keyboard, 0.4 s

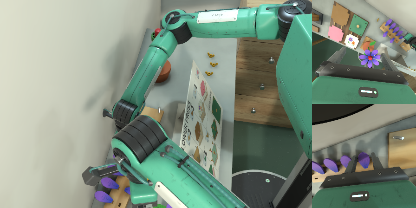R -117 1097 708, -9 100 3, 32 0 95, 46. L -25 680 309, 0 100 0, -13 0 99, 110. Base. Camera 1143, 0 77 64, 100 0 0

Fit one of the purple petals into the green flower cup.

R> x46
